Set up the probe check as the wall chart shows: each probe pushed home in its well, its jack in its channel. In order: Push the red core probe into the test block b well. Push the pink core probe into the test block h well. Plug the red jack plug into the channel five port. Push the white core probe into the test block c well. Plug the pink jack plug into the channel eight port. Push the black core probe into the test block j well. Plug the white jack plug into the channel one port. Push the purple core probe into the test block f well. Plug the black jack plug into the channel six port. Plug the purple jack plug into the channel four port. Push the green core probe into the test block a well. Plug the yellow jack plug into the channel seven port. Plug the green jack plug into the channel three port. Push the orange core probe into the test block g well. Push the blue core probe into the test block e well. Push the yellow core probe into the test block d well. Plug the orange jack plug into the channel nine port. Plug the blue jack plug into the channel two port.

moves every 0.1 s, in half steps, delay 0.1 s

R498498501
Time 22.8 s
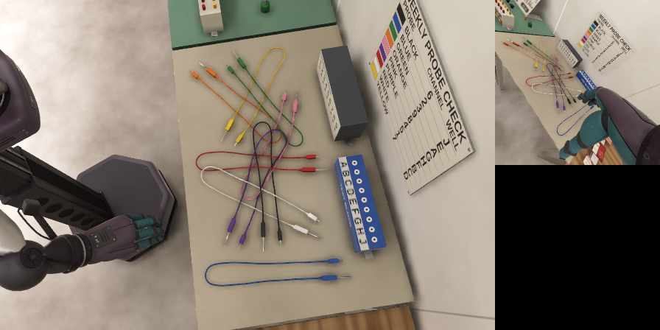C571 R426695280500600500585500553096t515488623i521606624m504606625r487607622l472604602e351602319

B503499497
B512496489
R500500503 B524491478
B535487467
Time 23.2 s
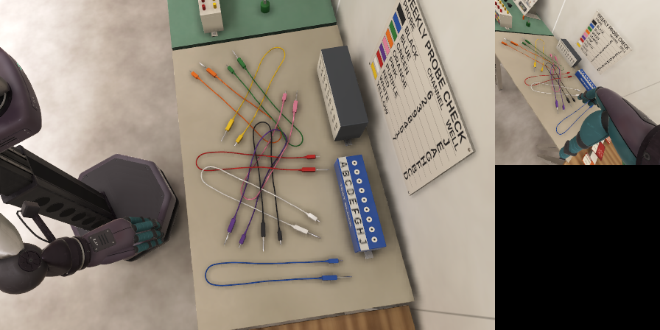C571 R427694277500600500587500550096t515488623i521606624m504606625r487607622l472604602e355602318

B545483458
B552480452
B557477447
B559476444
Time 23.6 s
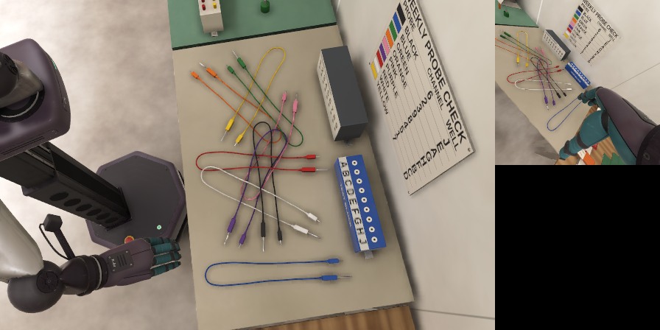C571 R437695267500600500592500540096t515488623i521606624m504606625r487607622l472604602e367602317

B559476443
B557477446
B553479450
B546482457
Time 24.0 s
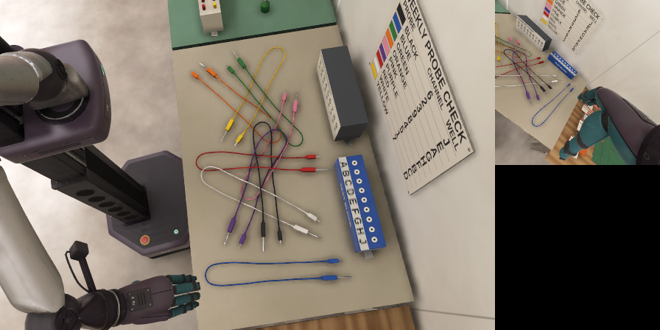C571 R448695251500600500597500524096t515488623i521606624m504606625r487607622l472604602e387602312

B536486465
B526490475
B514495486
hold
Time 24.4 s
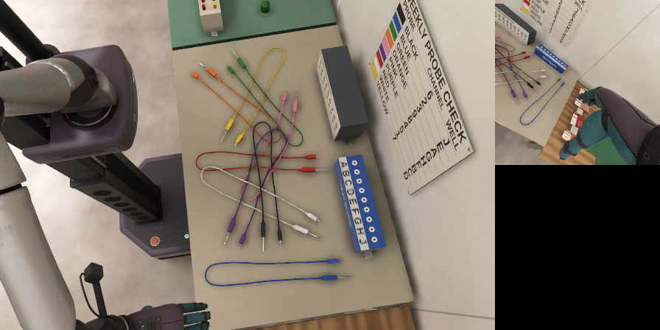C571 R452695240500600500599500514096t515488623i521606624m504606625r487607622l472604602e400602306

hold
hold
hold
hold
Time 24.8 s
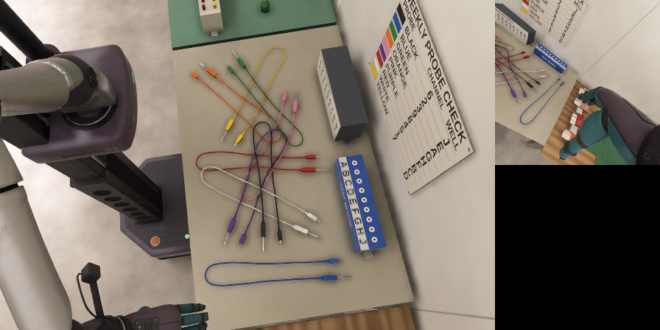C571 R452695241500600500599500514096t515488623i521606624m504606625r487607622l472604602e400602306

hold
hold
hold
Rm500499500
Ri498500500m500488501r500494501l500499500
